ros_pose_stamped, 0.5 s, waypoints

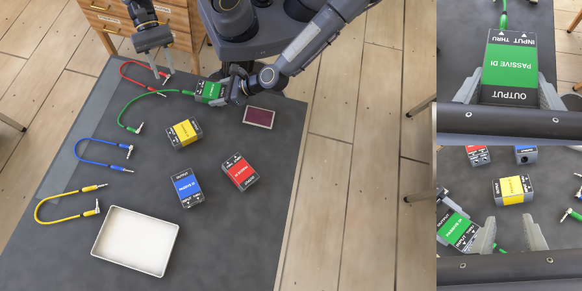R 233 -447 143, 79 4 -61, 4 -100 0, 36. L 282 -305 22, -42 -65 -63, -84 54 0, 65. Camera 726 -466 766, -33 13 -93, 35 94 1
right_pose: {position: {x: 0.2330, y: -0.4469, z: 0.1429}, orientation: {x: -0.896, y: -0.019, z: -0.444, w: 0.011}}
right_gripper: {position: 0.0360}
left_pose: {position: {x: 0.2816, y: -0.3052, z: 0.0216}, orientation: {x: 0.433, y: -0.793, z: 0.207, w: 0.375}}
left_gripper: {position: 0.0649}

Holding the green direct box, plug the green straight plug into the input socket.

right_pose: {position: {x: 0.2413, y: -0.4129, z: 0.0959}, orientation: {x: -0.859, y: -0.276, z: -0.411, w: 0.129}}
left_pose: {position: {x: 0.2816, y: -0.3049, z: 0.0217}, orientation: {x: 0.433, y: -0.793, z: 0.207, w: 0.375}}
left_gripper: {position: 0.0549}
